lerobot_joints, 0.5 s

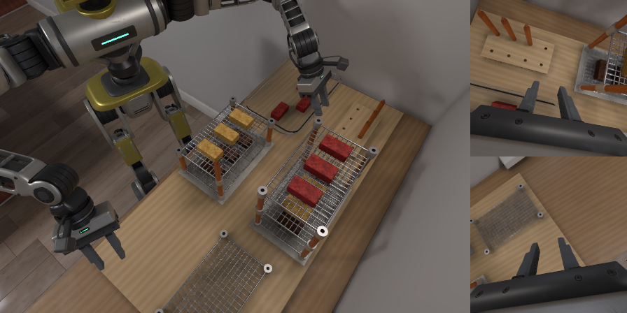R joints 111 49 -117 98 -104 59 59, 566 -256 187, 50 -4 -87, -8 -100 0, 36. L joints 86 77 -87 103 -112 70 50, 495 438 166, 44 16 -88, 36 -93 0, 36. Torso joints 396. Base. Camera 840 -101 828, -44 28 -85, 56 83 -1
{"right_j1.pos": 111.2, "right_j2.pos": 48.5, "right_j3.pos": -117.4, "right_j4.pos": 98.3, "right_j5.pos": -103.8, "right_j6.pos": 59.3, "right_j7.pos": 59.5, "right_grip.pos": 33, "left_j1.pos": 85.6, "left_j2.pos": 77.5, "left_j3.pos": -86.8, "left_j4.pos": 102.8, "left_j5.pos": -112.3, "left_j6.pos": 69.9, "left_j7.pos": 50.1, "left_grip.pos": 33, "t1.pos": 395.9, "forward.pos": 0.0, "left.pos": 0.0, "turn_left.pos": 0.0}

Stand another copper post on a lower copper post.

{"right_j1.pos": 111.2, "right_j2.pos": 48.5, "right_j3.pos": -117.4, "right_j4.pos": 98.3, "right_j5.pos": -103.8, "right_j6.pos": 59.3, "right_j7.pos": 59.4, "right_grip.pos": 33, "left_j1.pos": 82.8, "left_j2.pos": 66.5, "left_j3.pos": -85.1, "left_j4.pos": 69.8, "left_j5.pos": -105.6, "left_j6.pos": 60.8, "left_j7.pos": 28.6, "left_grip.pos": 33, "t1.pos": 395.8, "forward.pos": 0.0, "left.pos": 0.0, "turn_left.pos": 0.0}
